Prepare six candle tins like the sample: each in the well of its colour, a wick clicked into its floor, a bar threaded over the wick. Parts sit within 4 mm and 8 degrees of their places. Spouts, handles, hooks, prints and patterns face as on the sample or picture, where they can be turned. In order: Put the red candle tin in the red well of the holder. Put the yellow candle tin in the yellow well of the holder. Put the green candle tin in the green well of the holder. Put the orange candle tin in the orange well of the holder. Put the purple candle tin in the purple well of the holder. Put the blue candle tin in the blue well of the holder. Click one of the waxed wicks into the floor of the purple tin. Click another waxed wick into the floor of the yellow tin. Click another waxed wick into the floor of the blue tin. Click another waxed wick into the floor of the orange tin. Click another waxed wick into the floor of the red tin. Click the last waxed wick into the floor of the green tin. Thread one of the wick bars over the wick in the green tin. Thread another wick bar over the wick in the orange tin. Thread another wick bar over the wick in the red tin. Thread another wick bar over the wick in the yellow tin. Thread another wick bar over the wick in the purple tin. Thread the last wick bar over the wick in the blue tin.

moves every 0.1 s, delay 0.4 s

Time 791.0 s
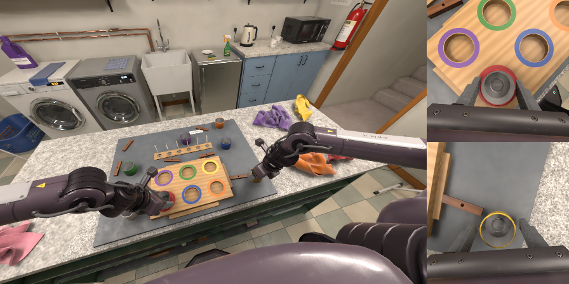C547 R549642331486597521584500555076e621550283 L455639304524591535582500443066e377543249

R499493499500500499490 L500492499500500500510
R499482499 L500480499
R491472501 L498466499500499500500
R479467503500499500500 L497454500
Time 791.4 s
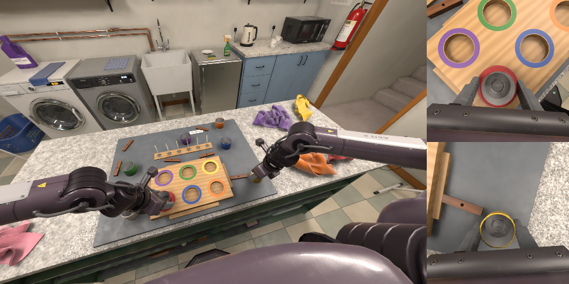C547 R549642331485597521584500555055e621550282 L455639304524591535582500443066e377543249

R467471505500499500500 L487456508499495501500e500479488
R457483509500499500500 L472469520497489502500e501482492
R452494511 L461485528496486502500
R450501511 L457500531496484501500
